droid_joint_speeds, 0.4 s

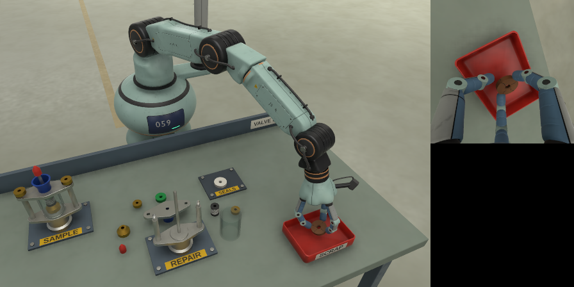R joints -19 71 43 -2 46 76, 716 246 850, 27 9 -96, 54 -84 8, 40, tips 0 -25 144, 27 13 146, -27 13 146. Torso joints 315. Base. Camera 1126 -243 1566, -73 31 -61, 40 92 0

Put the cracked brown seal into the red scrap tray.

[0.00, 0.08, -0.05, 0.00, -0.03, 0.00, 0.72, 0.000, -0.014, 0.004, 0.014, 0.006, 0.003, -0.014, 0.008, 0.004, 0.000, 0.000, 0.000, 0.000]
